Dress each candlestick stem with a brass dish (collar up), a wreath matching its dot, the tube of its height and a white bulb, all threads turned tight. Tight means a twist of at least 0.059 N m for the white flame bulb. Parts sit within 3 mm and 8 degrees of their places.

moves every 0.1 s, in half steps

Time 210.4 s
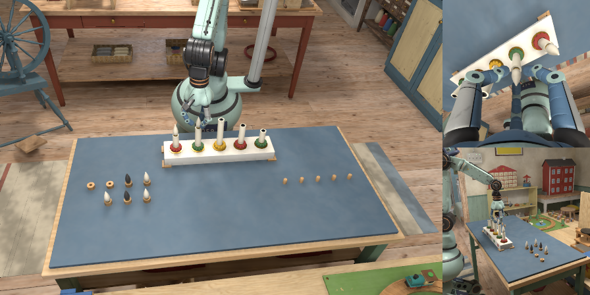C544 R493687471500600500437500577028t500478646i519511646m481511647e506586548

R496444498500486500500t500497500
R490438492500466500500i502501500
R475460477500438500500
R458488460500412502500
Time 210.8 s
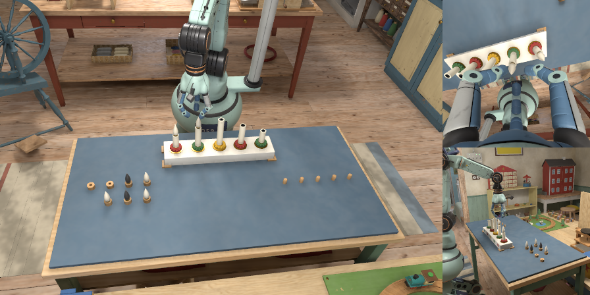C544 R489676468500600499413500550034t500475646i521512646m478513647e506586550

R450512452500400502500
R448522452500396500500
R448526452500396500500
R448530454500396502500
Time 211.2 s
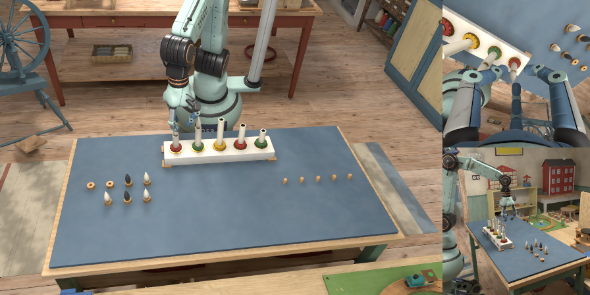C544 R477681457501600500403501474034t500475647i521512646m478513647e503588536

R450534454498394502500
R452536456498396502500
R452538456498394502500
R452538458500396500500
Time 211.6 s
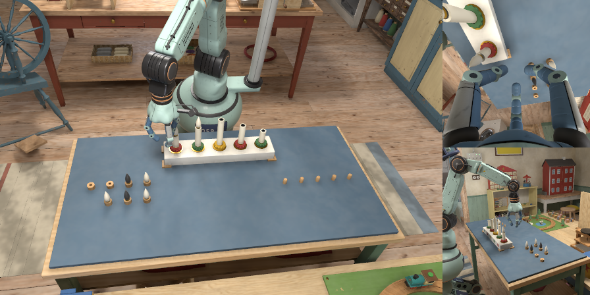C544 R467689447500600500451500413034t500475647i521512646m478513647e498592523

R454538458500396502500
R454542458498394502500
R458546462498396500500
R461550464498396500500
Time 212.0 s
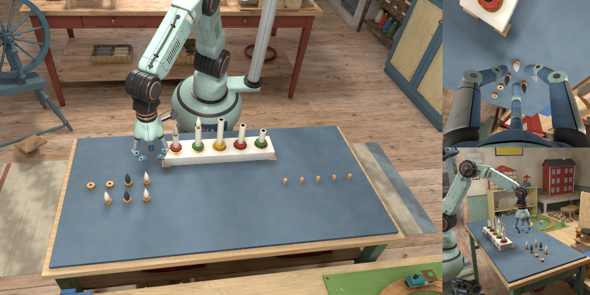C544 R457699438501600500528500404034t500475647i521512646m478513647e491599511

R469550471498406502500
R481544483500424502500
R492528492500452502500
R498512498
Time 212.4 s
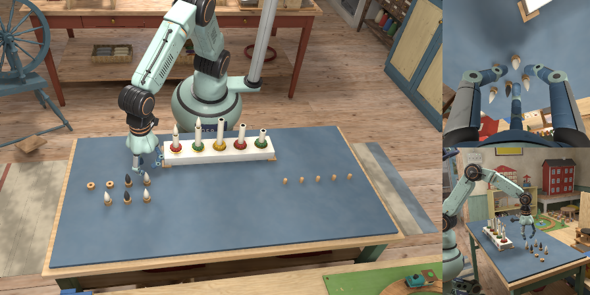C544 R453707435500600501570500428034t500475647i521512646m478513647e487604504

R500502500498496500500
hold
hold
R500520500
